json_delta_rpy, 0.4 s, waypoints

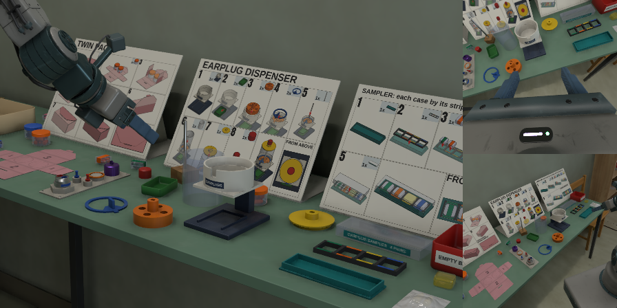R 436 -143 270, 72 25 -65, 26 -96 -9, 78. Camera -6 -1369 623, 44 85 -29, 89 -45 3

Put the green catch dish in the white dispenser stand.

{"arm": {"position": {"x": 75.6, "y": 50.6, "z": -45.5}, "rotation": {"roll": -2.7, "pitch": 3.3, "yaw": 6.3}}}
